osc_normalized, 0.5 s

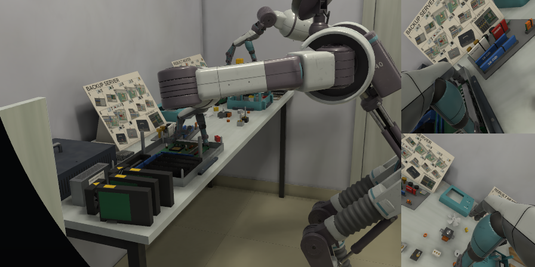R 588 -459 1056, 0 0 -100, 100 0 0, 119, tips 21 -14 152, 30 130 154, 6 130 154. L 642 84 816, 0 16 -99, -100 0 0, 85, tips 21 14 152, 22 -130 152, 9 -54 93. Base. Camera -33 1528 1325, 38 -88 -29, -92 -39 -4

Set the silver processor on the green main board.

[0.000, 0.000, 0.000, 0.000, 0.000, 0.000, -1.00, 0.000, 0.000, 0.000, 0.000, 0.000, 0.000, 0.000, 0.000, 0.000, 0.000, -0.001, 0.210, 0.000, 0.000, 0.000, -0.44, 0.000, 0.000, 0.000, 0.000, 0.000, 0.000, 0.000, 0.000, 0.000, 0.000, 0.000, 0.000]
